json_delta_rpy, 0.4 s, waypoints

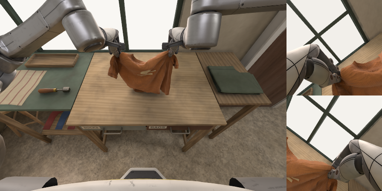R 605 -118 1138, 30 2 -95, 95 8 30, 0, tips 17 42 136, 19 58 136, 8 56 137, -11 51 132. L 606 117 1135, 30 -3 -95, -95 9 -30, 0, tips 17 -43 135, 26 -55 136, 6 -54 136, -12 -51 131. Base. Head 0 53. Camera 131 1 1453, 60 0 -80, 0 -100 0

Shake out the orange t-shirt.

{"right": {"position": {"x": 5.6, "y": -0.4, "z": 64.8}, "rotation": {"roll": 0.5, "pitch": -4.9, "yaw": 0.0}, "thumb": {"thumb_x": 4.7, "thumb_y": 35.3, "thumb_z": -16.7}, "index": {"index_x": 2.2, "index_y": -17.8, "index_z": -7.3}, "middle": {"middle_x": -2.4, "middle_y": -13.3, "middle_z": -7.1}, "ring": {"ring_x": 0.0, "ring_y": -0.1, "ring_z": 0.0}}, "left": {"position": {"x": 6.2, "y": 1.5, "z": 63.2}, "rotation": {"roll": -0.5, "pitch": -4.6, "yaw": 0.0}, "thumb": {"thumb_x": 3.8, "thumb_y": -32.9, "thumb_z": -15.8}, "index": {"index_x": -5.4, "index_y": 19.9, "index_z": -9.3}, "middle": {"middle_x": -0.3, "middle_y": 10.4, "middle_z": -5.5}, "ring": {"ring_x": 0.0, "ring_y": 0.2, "ring_z": -0.3}}, "base": {"forward": 0.7, "left": 0.3, "turn_left": 0.0}}
